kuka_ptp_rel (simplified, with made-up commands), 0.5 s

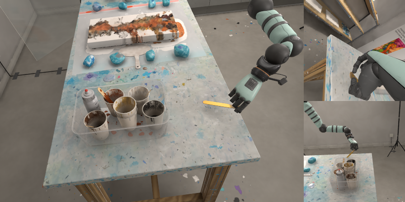R joints -53 20 72 68 -43 -30, 467 270 935, 17 -32 -93, 98 14 12, 5, tips 15 31 108, 22 58 110, 5 43 66, -11 40 59, -27 38 54. Torso joints 441. Base. Camera 1082 447 1637, -46 -48 -75, -67 74 -6

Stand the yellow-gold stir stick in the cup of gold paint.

PTP_REL {A1 0.64, A2 -0.13, A3 1.76, A4 0.46, A5 -0.81, A6 -0.42}
GRIP(0.4)
SET_middle({middle_x 0.0, middle_y 0.5, middle_z -1.3})
SET_ring({ring_x -0.1, ring_y 1.3, ring_z -1.1})
SET_little({little_x 0.0, little_y 1.0, little_z -1.0})
